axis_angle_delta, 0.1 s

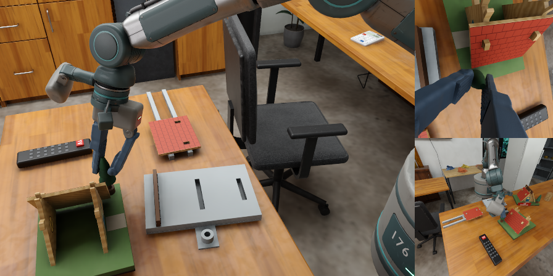R 721 -296 87, 30 17 -94, 85 -50 18, 19. Base. Camera 689 296 608, -24 -74 -63, -95 31 0

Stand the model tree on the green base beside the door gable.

position: 0.0 -0.1 -0.7; gripper: 1.4
base: 0.0 0.0 0.0
